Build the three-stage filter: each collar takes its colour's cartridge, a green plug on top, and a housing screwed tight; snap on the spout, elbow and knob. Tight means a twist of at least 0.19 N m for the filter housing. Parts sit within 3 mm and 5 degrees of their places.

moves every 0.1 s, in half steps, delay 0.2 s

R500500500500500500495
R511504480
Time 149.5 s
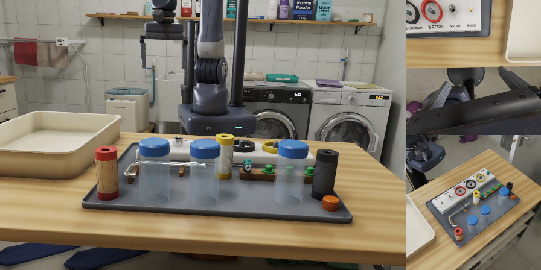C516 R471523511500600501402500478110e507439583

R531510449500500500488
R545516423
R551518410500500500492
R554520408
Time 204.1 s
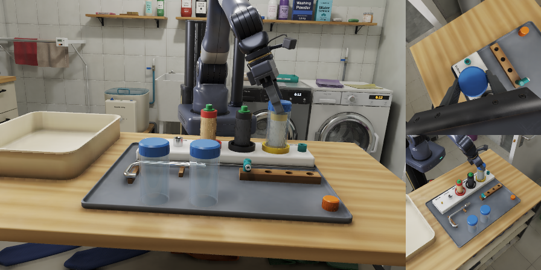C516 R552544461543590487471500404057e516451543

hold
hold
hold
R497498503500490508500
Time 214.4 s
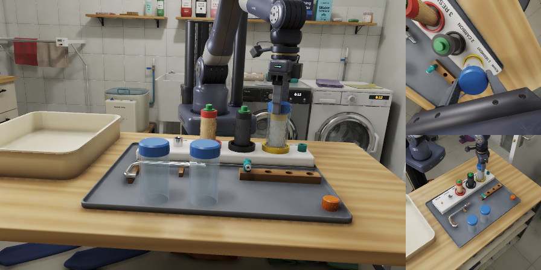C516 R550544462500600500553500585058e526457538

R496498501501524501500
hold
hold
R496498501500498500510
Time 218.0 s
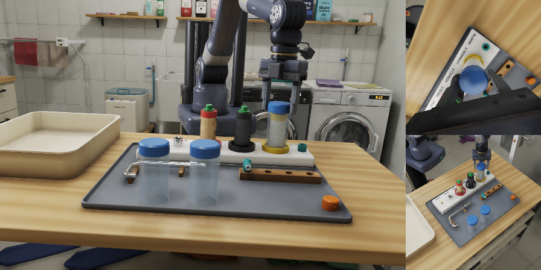C516 R550544461499600501587501451068e527457537

R499498501500434500500
hold
hold
R499498501501500499497
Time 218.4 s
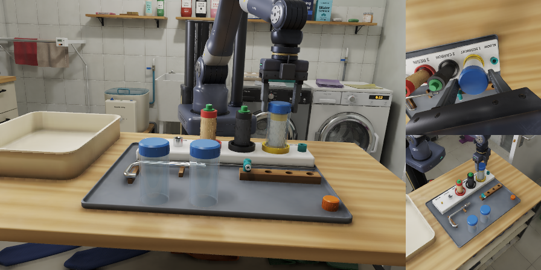C516 R550544461499600500600501509068e527457537

hold
R499500501499500499497
hold
R497498503500500500497
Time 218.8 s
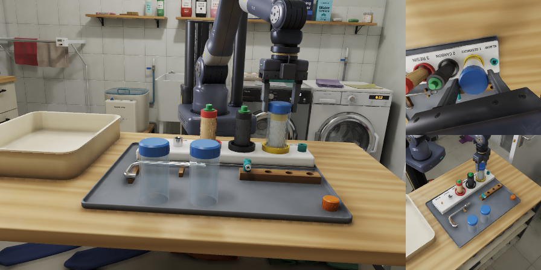C516 R550544461499600501600501509062e526457537

hold
R497498503500500500497
hold
R497498503500508500497
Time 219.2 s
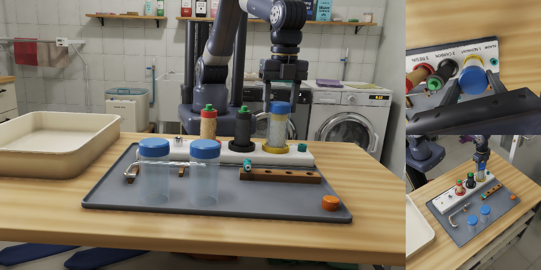C516 R550544462500600501600500509058e526457537

R497498503500546500500
R497498503500588500500
R497498503500608500500
R497498503501612501500
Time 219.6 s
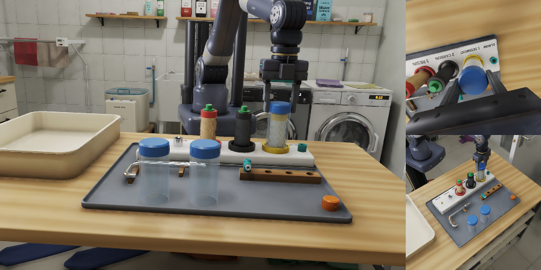C516 R550544462500600501599500486058e526457537

R497498503501612501500
R497498503501612501500
R499498501501612501500
R499498501501610501500
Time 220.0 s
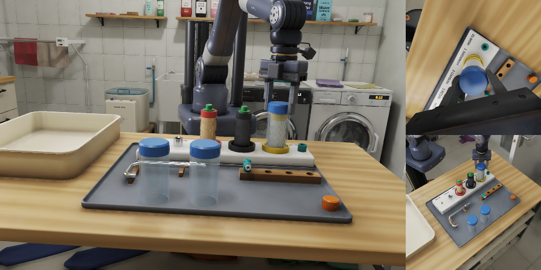C516 R550545462500600500556500417058e526457537

R499498501501612501500
R499498501501612501500
R499498501501610501500
R499498501501612501500
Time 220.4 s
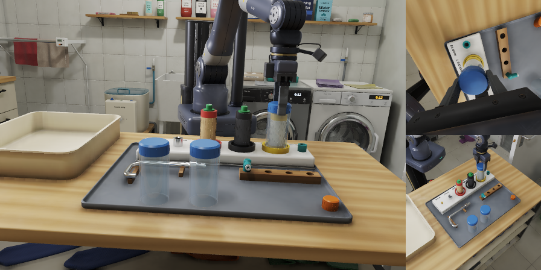C516 R550545462500600500476500403058e526457538

R497498500501612501500
R497498500500612500500
R497498500500612500500
R497498500500612500500
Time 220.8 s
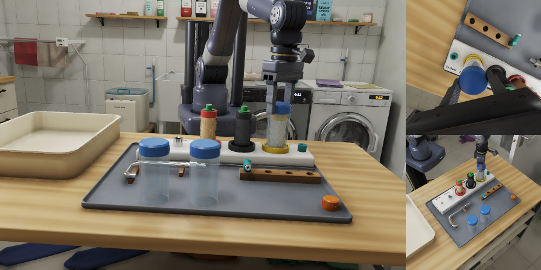C516 R550545462499600500412499453058e527457537

R497498500500612500500
R497498500500612500500
R497498500500612500500
R497498500500612500500
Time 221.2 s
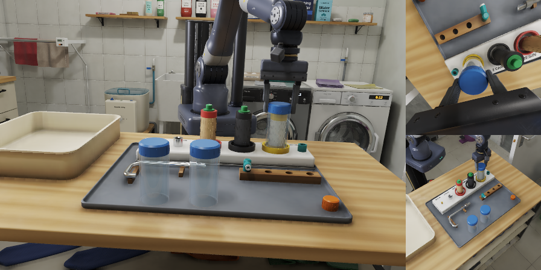C516 R550545462499600501406499534058e527457537

R497498500500612500500
R496498501500612500500
R496498501501612501500
R496498501501612501500
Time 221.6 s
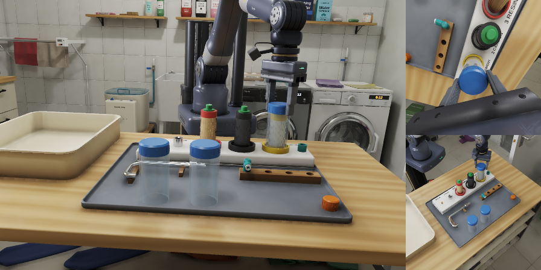C516 R550545462500600500462500593058e526457537

R496498501501612501500
R496498501501612501500
R496498501501610501500
R496498501500604500500
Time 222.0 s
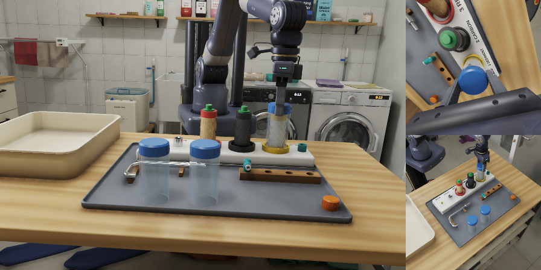C516 R550545462500600500543500590058e527457537

R496498501500566500500
hold
R496498501501504501500
hold
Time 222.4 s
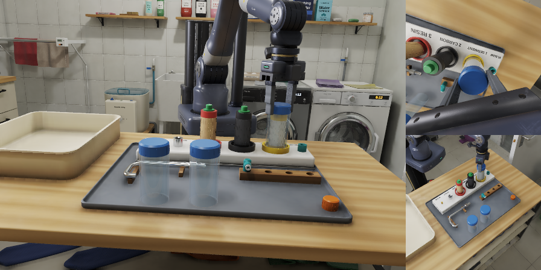C516 R550545462500600500587500549058e527457537

hold
R496498501500498500509
hold
hold
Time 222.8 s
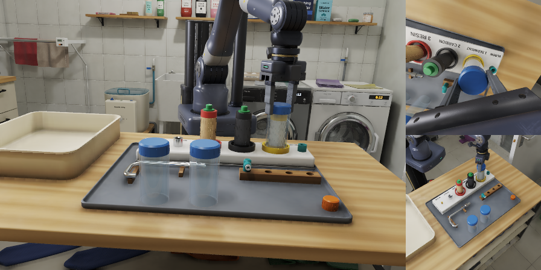C516 R550545462499600501587500549058e527457537

R499498501500500500500
R500500503500492500500
R500500503500454500500
R497498503500412500500
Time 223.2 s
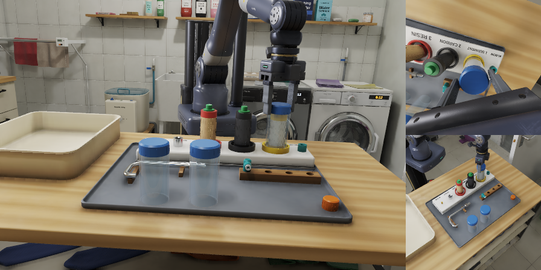C516 R550545461499600501586500551067e527457537

R499498501500392500500
R499498501500388500500
R499498501500388497500
R499498501500390497500
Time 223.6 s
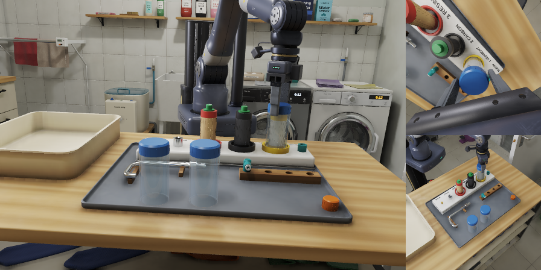C516 R550545461499600501529500596067e527457537

R499500501500388500500
R500500503500388500500
R499498501500388500500
R497498503500390500500
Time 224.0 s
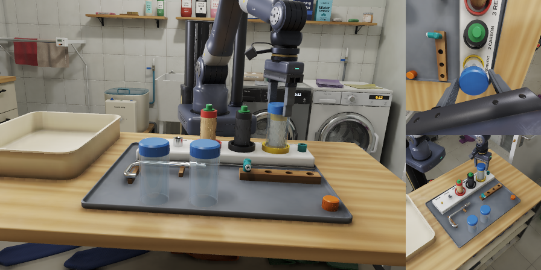C516 R550545462499600501449499586067e527457537

R497498503500390500500
R499498501501388499500
R499498501501388499500
R499500501499388499500
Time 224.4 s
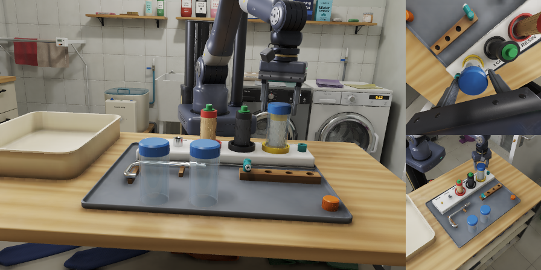C516 R550545462499600501402499520067e527457537

R499498501499390499500
R499498501500390500500
R499498501500388500500
R499498501500386500500
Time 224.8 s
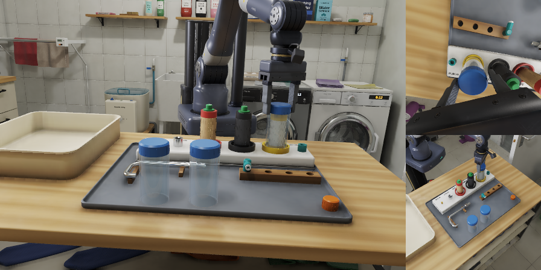C516 R550545462499600501419500441067e527457537

R499498501500388500500
R499500501500390500500
R500500503500390500500
R499498504501388499500
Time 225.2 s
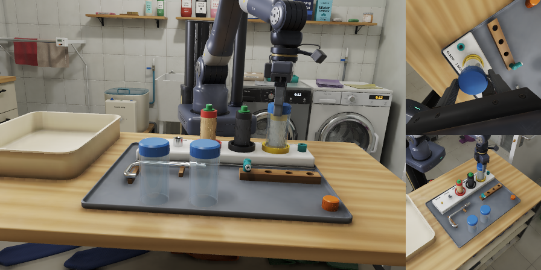C516 R550545461499600501490500401067e527457537

R499498501500388497500
R497498500499398499500
R499498501500436500500
hold
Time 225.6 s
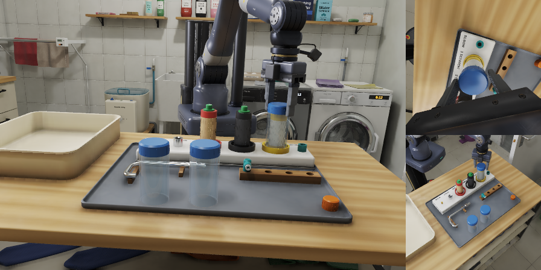C516 R550545461500600501566501425067e526457537

R499500501500496500500
R499498501499500499497
hold
R497498503500500500497
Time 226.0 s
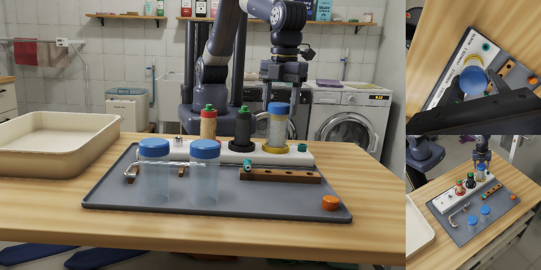C516 R550545462500600501574501432066e527457537

R497500503500500500497
hold
R499498501500500500497
hold
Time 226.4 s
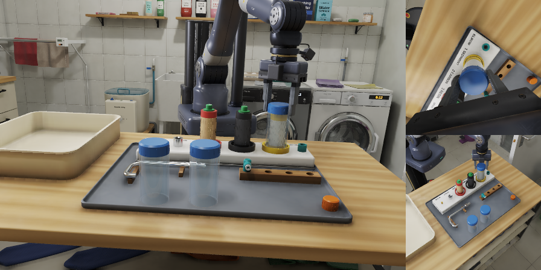C516 R550545462500600501574501432061e526457537

R499498501500500500497
hold
R497498503500500500497
R499498501500508500500
R499498501500546500500
R499498501499586501500
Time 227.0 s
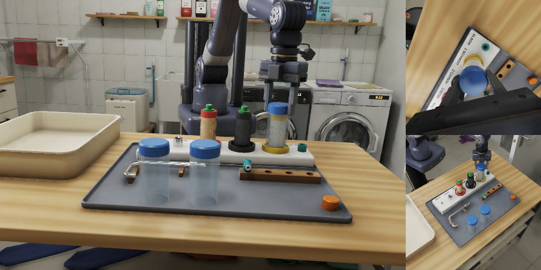C516 R550545462500600501574501432057e526457537

R499498501499604501500
R499498501500610500500
R499498501500610500500
R499498501500608500500
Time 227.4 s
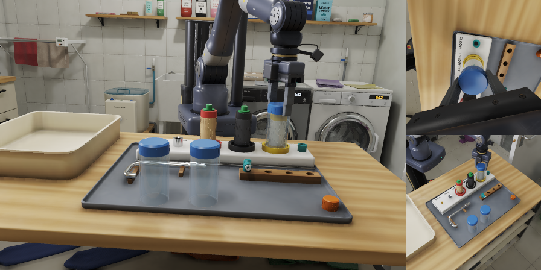C516 R550545462499600500518500402057e526457537

R499498501500608500500
R499498501501608501500
R499498501501610501500
R497498500500610500500
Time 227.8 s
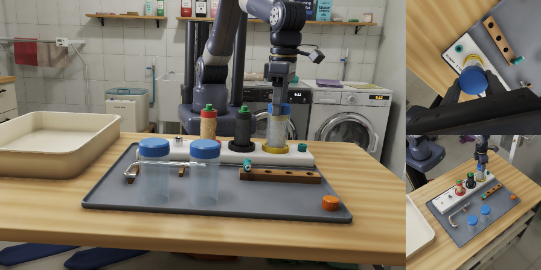C516 R550545462499600500441500419057e527457537

R497498500500610500500
R497498500500608500500
R497498500500608500500
R497498500500610500500
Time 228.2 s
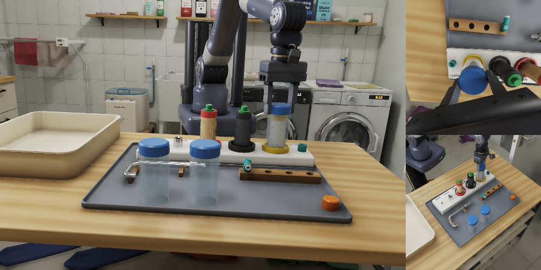C516 R550545462499600501401499488057e527457537

R497498500500610500500
R497498500500608500500
R497498500501610501500
R497498500501608501500
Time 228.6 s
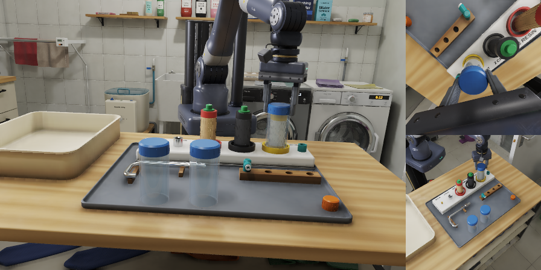C516 R550545462500600500423500564057e527457537

R496498501501608501500
R496498501501610501500
R496498501501610501500
R496498501501606501500
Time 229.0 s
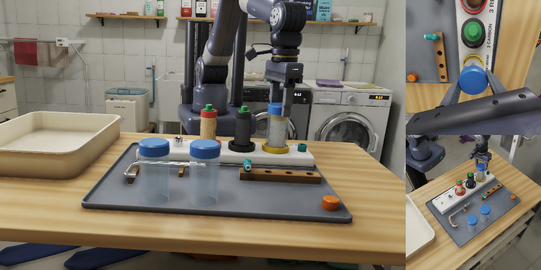C516 R551546462500600500483500599057e527457537

R496498501501592501500
R496498501501574501500
R496498501501554501500
R496498501500538500500
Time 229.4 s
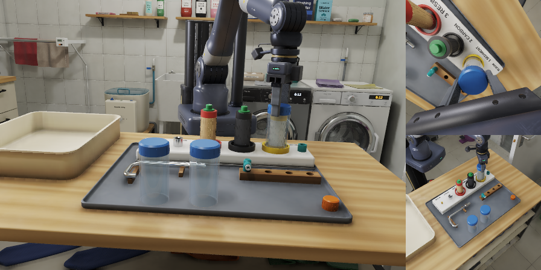C516 R550546462500600500556500583057e527457537

R497498500500530500500
R497498500500522500500
R497498500500514500500
hold
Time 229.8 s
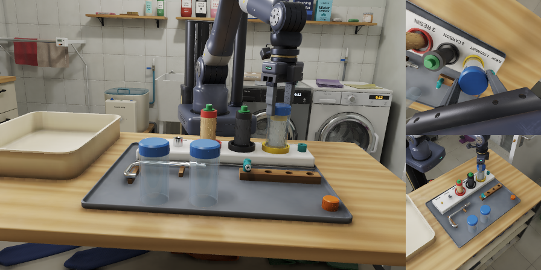C516 R550546462499600501579500562058e527457537

hold
R497498500500504500511
hold
hold
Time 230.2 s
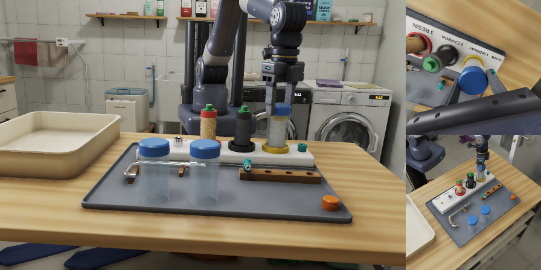C516 R550546462499600501580500560058e527457537

hold
hold
hold
R499464501
